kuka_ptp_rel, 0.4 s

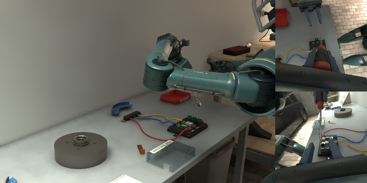R joints 64 65 -78 104 -29 59 -89, 402 -136 150, -14 94 -30, 99 14 0, 42. L joints 98 40 -85 105 -58 70 -49, 407 32 237, -15 -57 -81, -93 35 -8, 29. Torso joints 347. Base. Camera -286 1294 652, 57 -76 -31, -80 -60 2

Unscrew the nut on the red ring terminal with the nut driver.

R: PTP_REL {A1 -1.45, A2 -9.73, A3 -3.18, A4 3.98, A5 -6.89, A6 -13.26, A7 5.24}
L: PTP_REL {A1 0.38, A2 -7.51, A3 3.03, A4 -7.11, A5 -3.39, A6 15.56, A7 -41.68}
L: GRIP(0.0)
